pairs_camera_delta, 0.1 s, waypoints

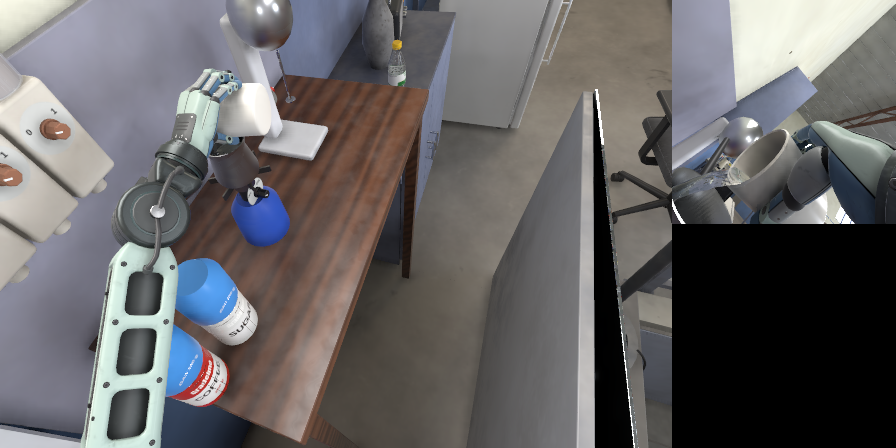R -168 -179 557, 42 -41 81, -8 -91 -41, 72, tips 12 -10 103, 17 75 106, 3 75 105, -10 75 102, -23 71 92. Camera 1775, -13 -57 -81

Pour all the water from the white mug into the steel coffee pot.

position x=-7 y=-2 z=-1 rotation rx=-0.8 ry=+5.4 rz=-4.0 grip=-16 thumb thumb_x=-1 thumb_y=+32 thumb_z=+3 index index_x=+0 index_y=-15 index_z=+0 middle middle_x=+0 middle_y=-19 middle_z=-3 ring ring_x=+0 ring_y=-4 ring_z=+0 little little_x=+1 little_y=+0 little_z=+0
